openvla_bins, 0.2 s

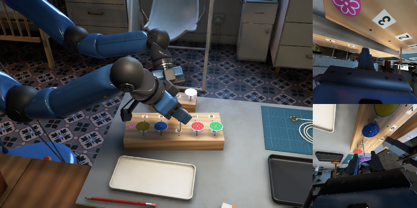R 66 25 845, 58 40 71, -48 -54 69, 36. L 54 16 954, 22 96 -16, 96 -19 20, 0. Camera 664, -2 -78 -62

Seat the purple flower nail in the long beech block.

126 132 129 128 127 127 0 128 128 128 128 128 128 0
